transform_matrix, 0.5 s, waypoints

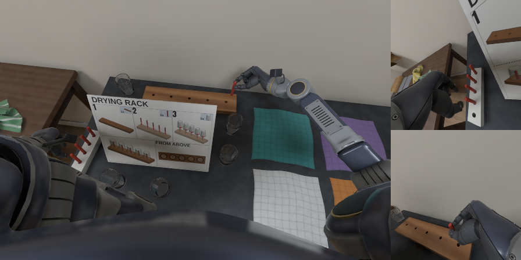R 581 -111 173, 2 76 -65, 100 5 8, 2, tips 15 32 125, 16 55 126, 6 44 68, -10 42 60, -21 40 55. L 251 477 151, -11 11 -99, -86 -51 4, 14, tips 15 -27 124, 15 -68 126, 6 -44 74, -10 -40 66, -21 -39 60. Base. Head 6 64. Camera 94 6 726, 43 4 -90, 10 -99 0
right matrix: -0.097 0.995 0.016 0.581 0.648 0.051 0.760 -0.111 0.755 0.084 -0.650 0.173; gripper: 0.002; thumb: 0.015 0.032 0.125; index: 0.016 0.055 0.126; middle: 0.006 0.044 0.068; ring: -0.010 0.042 0.060; little: -0.021 0.040 0.055
left matrix: 0.496 -0.861 -0.113 0.251 -0.855 -0.507 0.107 0.477 -0.150 0.043 -0.988 0.151; gripper: 0.014; thumb: 0.015 -0.027 0.124; index: 0.015 -0.068 0.126; middle: 0.006 -0.044 0.074; ring: -0.010 -0.040 0.066; little: -0.021 -0.039 0.060
base: 0.000 0.000 0.000
head: 0.101 1.120

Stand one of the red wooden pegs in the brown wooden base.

right matrix: 0.019 0.999 0.028 0.590 0.617 -0.033 0.786 -0.096 0.786 0.002 -0.618 0.137; gripper: 0.000; thumb: 0.016 0.038 0.123; index: 0.017 0.048 0.124; middle: 0.006 0.044 0.067
left matrix: 0.491 -0.863 -0.116 0.250 -0.858 -0.502 0.107 0.477 -0.151 0.047 -0.987 0.152; gripper: 0.015; thumb: 0.015 -0.026 0.124; index: 0.015 -0.069 0.126
head: 0.101 1.119
